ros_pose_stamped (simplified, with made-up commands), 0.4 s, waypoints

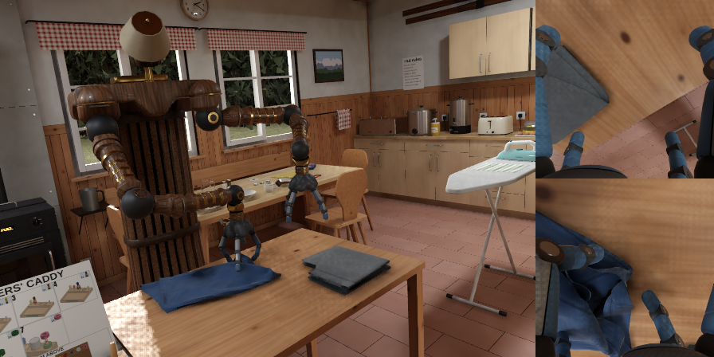R 399 167 832, 0 0 -100, 57 82 -1, 80, tips 0 -50 179, 146 0 157, 0 50 179, -146 0 157. L 480 470 979, 0 0 -100, -98 -18 0, 195, tips 0 110 179, 110 0 179, 0 -110 178, -110 0 178. Base. Camera 1796 -564 1481, -82 53 -20, 56 82 -10
right_pose: {position: {x: 0.3986, y: 0.1671, z: 0.8325}, orientation: {x: -0.299, y: -0.954, z: 0.002, w: 0.001}}
right_gripper: {position: 0.0799}
right_thumb: {thumb_x: 0.0000, thumb_y: -0.0498, thumb_z: 0.1790}
right_index: {index_x: 0.1462, index_y: 0.0001, index_z: 0.1574}
right_middle: {middle_x: 0.0001, middle_y: 0.0497, middle_z: 0.1789}
right_ring: {ring_x: -0.1459, ring_y: 0.0001, ring_z: 0.1573}
left_pose: {position: {x: 0.4803, y: 0.4702, z: 0.9787}, orientation: {x: -0.767, y: 0.642, z: 0.003, w: 0.000}}
left_gripper: {position: 0.1954}
left_thumb: {thumb_x: 0.0000, thumb_y: 0.1097, thumb_z: 0.1785}
left_index: {index_x: 0.1101, index_y: 0.0003, index_z: 0.1789}
left_middle: {middle_x: 0.0003, middle_y: -0.1102, middle_z: 0.1785}
left_ring: {ring_x: -0.1104, ring_y: -0.0001, ring_z: 0.1784}
base: {forward: 0.0000, left: 0.0000, turn_left: 0.000}

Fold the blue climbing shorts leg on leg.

right_pose: {position: {x: 0.3983, y: 0.1673, z: 0.8214}, orientation: {x: -0.298, y: -0.955, z: 0.002, w: 0.000}}
right_gripper: {position: 0.0800}
right_thumb: {thumb_x: 0.0000, thumb_y: -0.0492, thumb_z: 0.1789}
right_index: {index_x: 0.1461, index_y: 0.0001, index_z: 0.1575}
right_middle: {middle_x: 0.0001, middle_y: 0.0493, middle_z: 0.1789}
right_ring: {ring_x: -0.1460, ring_y: 0.0001, ring_z: 0.1572}
left_pose: {position: {x: 0.4802, y: 0.4703, z: 0.9787}, orientation: {x: -0.767, y: 0.642, z: 0.003, w: 0.000}}
left_thumb: {thumb_x: 0.0000, thumb_y: 0.1099, thumb_z: 0.1783}
left_index: {index_x: 0.1102, index_y: 0.0001, index_z: 0.1787}
left_middle: {middle_x: 0.0002, middle_y: -0.1095, middle_z: 0.1793}
